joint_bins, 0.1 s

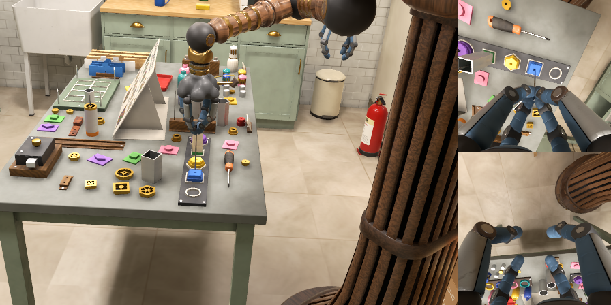R joints 68 80 -88 129 83 -98 -30, 525 -302 307, 0 0 -100, 0 100 0, 69, tips 0 -45 179, 44 0 179, 0 44 179, -44 0 179. L joints -38 82 107 134 -72 -84 -77, 440 412 197, 0 0 -100, -93 -36 0, 0, tips 0 8 179, 9 0 179, 0 -10 179, -9 -1 179. Torso joints 519. Base. Camera -679 1238 872, 67 -57 -48, -62 -78 6

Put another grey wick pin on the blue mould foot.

128 128 128 128 128 128 128 90 128 128 128 128 128 128 128 128 128 128 128 128 128 127 129 127 129 129 129 0 128 128 128 128 128 128 128 128 128 128 128 128 128 128 128 128
